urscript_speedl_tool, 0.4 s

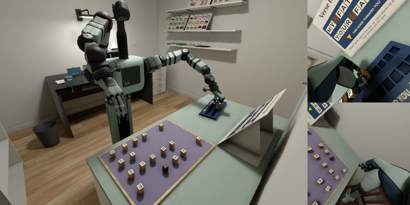R -136 259 468, 0 100 0, 66 0 -75, 81, tips 13 -10 103, 18 89 104, 3 90 105, -11 90 102. L 479 504 950, 0 100 1, -79 0 61, 7, tips 13 -26 104, 13 -53 105, 6 -37 53, -9 -35 47. Base. Camera 561, 0 45 89, 100 1 0

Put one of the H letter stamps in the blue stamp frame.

speedl(in_tool([0.000, 0.000, 0.000, 0.00, 0.00, 0.00]), a=5) # right
rq_move(0) # right
set_thumb([0.000, 0.000, 0.000]) # right
set_index([0.000, 0.000, 0.000]) # right
set_middle([0.000, 0.000, 0.000]) # right
set_ring([0.000, 0.000, 0.000]) # right
speedl(in_tool([0.000, -0.001, 0.007, 0.00, 0.00, 0.00]), a=5) # left
rq_move(255) # left
set_thumb([0.000, 0.000, 0.000]) # left
set_index([0.000, 0.000, 0.000]) # left
set_middle([0.000, 0.000, 0.000]) # left
set_ring([0.000, 0.000, 0.000]) # left
set_base([0.000, 0.000, 0.000])
